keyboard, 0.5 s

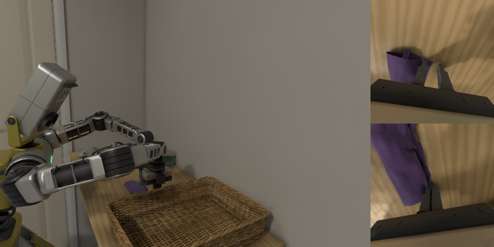R -97 514 936, 1 100 0, 88 -1 48, 2. L -173 516 1097, 0 100 0, 88 0 48, 24. Base. Camera 532, 1 21 98, 100 -4 0

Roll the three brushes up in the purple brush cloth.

R> x1 L> f6
